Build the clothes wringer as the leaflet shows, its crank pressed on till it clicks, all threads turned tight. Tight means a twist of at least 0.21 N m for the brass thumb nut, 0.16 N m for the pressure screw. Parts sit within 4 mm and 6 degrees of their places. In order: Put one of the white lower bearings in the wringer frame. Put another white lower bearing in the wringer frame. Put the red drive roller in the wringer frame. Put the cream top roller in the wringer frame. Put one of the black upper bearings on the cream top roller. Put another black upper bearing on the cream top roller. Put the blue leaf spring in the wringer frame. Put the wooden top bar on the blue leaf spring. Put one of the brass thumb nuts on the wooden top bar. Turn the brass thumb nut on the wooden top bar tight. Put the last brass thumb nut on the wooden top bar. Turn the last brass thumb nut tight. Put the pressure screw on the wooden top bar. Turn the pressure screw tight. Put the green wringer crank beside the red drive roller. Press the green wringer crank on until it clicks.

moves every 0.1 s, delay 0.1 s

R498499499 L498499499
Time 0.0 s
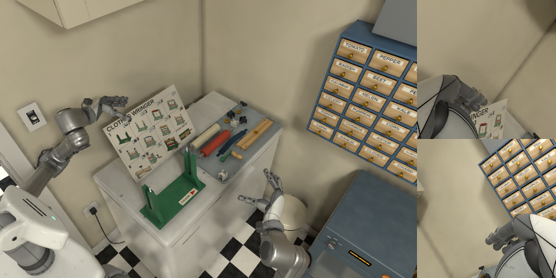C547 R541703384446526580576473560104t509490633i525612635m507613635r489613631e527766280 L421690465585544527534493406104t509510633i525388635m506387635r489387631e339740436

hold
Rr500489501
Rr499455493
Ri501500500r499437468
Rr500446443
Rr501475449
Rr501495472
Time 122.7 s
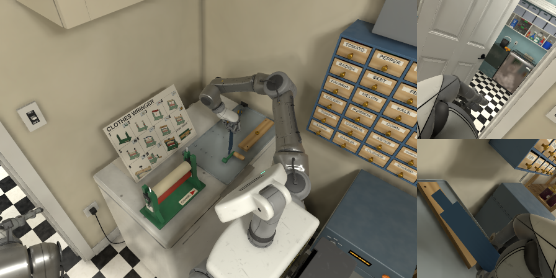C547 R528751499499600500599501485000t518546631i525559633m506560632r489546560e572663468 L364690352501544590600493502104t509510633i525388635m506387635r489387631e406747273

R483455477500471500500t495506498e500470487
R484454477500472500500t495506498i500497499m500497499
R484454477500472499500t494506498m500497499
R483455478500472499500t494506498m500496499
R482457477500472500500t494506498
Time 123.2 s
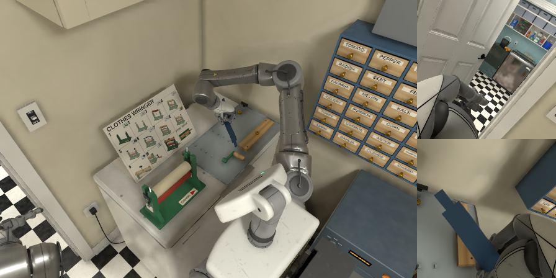C547 R519726486499600500592500540000t518546632i525558633m507559633r489546560e576648461 L364690352501544590600493502104t509510633i525388635m506387635r489387631e406747273

R482460476499472500500t494507498
R480468472499472500500t494507497i500498500e499482489
R476478467500472500500t494508497m499496498e493483490
R472489462500472500500t494508497e488488492
R470496459500471500500t494507497i499497499e484491494
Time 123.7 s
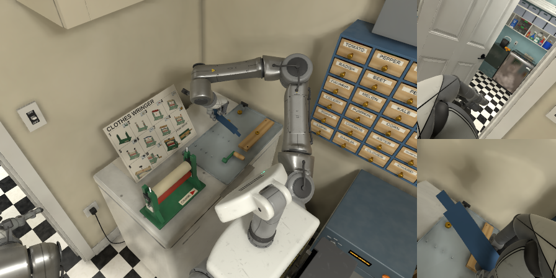C547 R506710471500600500558500581000t518546632i525558634m506558633r489546560e575639455 L364689352501544590600493502104t509510633i525388635m506387635r489387631e406747273

R469499459500472501500t494508497m500496498e482492494
R469498459499472501500t494508497m500496498e481492494
R469498458499471501500t494508497e480493494
R469499458499472501500t494508497e479494495
R469499459499472501500t494508497m500496498e479496495
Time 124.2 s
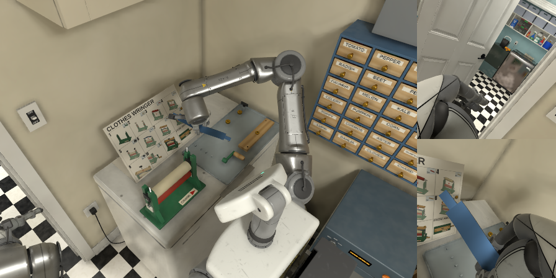C547 R489709448500600500507500600000t518546632i525558634m506558633r489546560e564634451 L364690352501544590600493502104t509510633i525388635m506387635r489387631e406747273

R469499459499472501500t494508497e479498495
R469499459499472501500t494508497e479499496
R470500460499472501500t494508497m500495498e479500497
R475505466498473501500t494508497e483504500
R481511474498475501500t494508497
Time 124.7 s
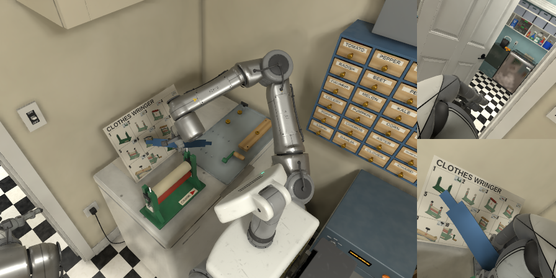C547 R472709425501600500455500589000t518546632i525558634m507557633r489546560e553633448 L364690352501544590600493503104t509510633i525388635m506387635r489387631e406747273

R488517484499478502500t494509496
R494521491499482502500t494509496
R498520495499486501500t494509496
R500516498499489501500t494508497m499495497
R501509500499494501500t494508497
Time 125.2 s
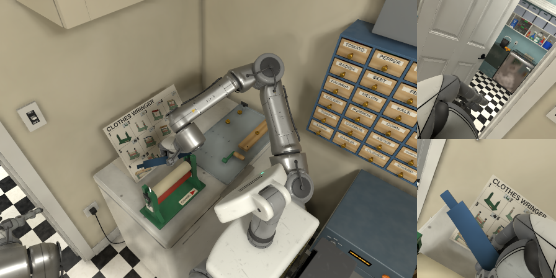C547 R466719418500600500426501568000t518547632i525558634m507557633r489546560e550639452 L364690352501544590600493502104t509510633i525388635m506387635r489387631e406747273

Rt494508497
R502500500t494508497
Rt494508497
R502497500t494509497
R502488501t494509497
